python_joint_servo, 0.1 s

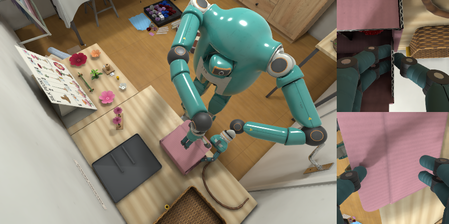R joints 104 3 -76 45 97 -89 73, 475 143 184, -6 1 -100, 98 -18 -6, 69, tips 0 -44 145, 12 42 147, -12 43 147. L joints 47 72 -69 127 1 -55 -8, 489 235 94, 82 -14 -56, 22 97 8, 0, tips 0 7 145, 12 -8 147, -12 -7 146. Torso joints 484. Base. Camera 796 190 1050, -36 -24 -90, -66 75 7
right.servo_j([1.816, 0.052, -1.326, 0.785, 1.691, -1.558, 1.277])
right.gripper.move(0.069)
right.move_thumb(0.000, -0.044, 0.145)
right.move_index(0.012, 0.042, 0.147)
right.move_middle(-0.012, 0.043, 0.147)
left.servo_j([0.820, 1.259, -1.206, 2.218, 0.019, -0.962, -0.134])
left.gripper.move(0.000)
left.move_thumb(0.000, 0.007, 0.145)
left.move_index(0.012, -0.008, 0.147)
left.move_middle(-0.012, -0.007, 0.146)
torso.move(0.484)
base.move(0.000, 0.000, 0.000)

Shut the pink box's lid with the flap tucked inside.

right.servo_j([1.808, 0.063, -1.328, 0.816, 1.688, -1.552, 1.313])
right.gripper.move(0.070)
right.move_thumb(0.000, -0.044, 0.146)
right.move_index(0.012, 0.043, 0.147)
left.servo_j([0.820, 1.258, -1.207, 2.217, 0.018, -0.962, -0.135])
left.move_thumb(0.000, 0.003, 0.143)
left.move_index(0.012, -0.004, 0.145)
left.move_middle(-0.012, -0.004, 0.145)
